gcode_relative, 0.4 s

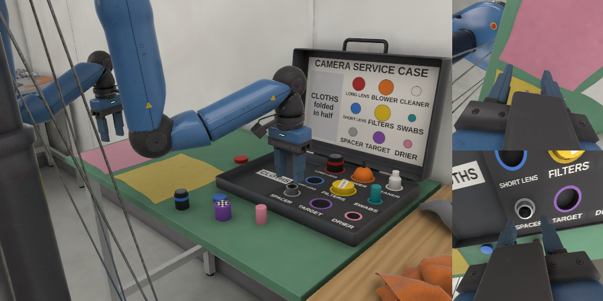R 330 -424 82, 0 0 -100, -29 -96 0, 44. L 336 180 104, 0 0 -100, 100 0 0, 51. Base. Camera -500 -784 498, 78 51 -36, 52 -85 -6

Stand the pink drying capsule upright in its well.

T1 G91 G1 X29.1 Y23.7 Z0.1 A0.3 B0.3 C3.9 S43.6
M100 (base) 0.0 0.0 -4.1
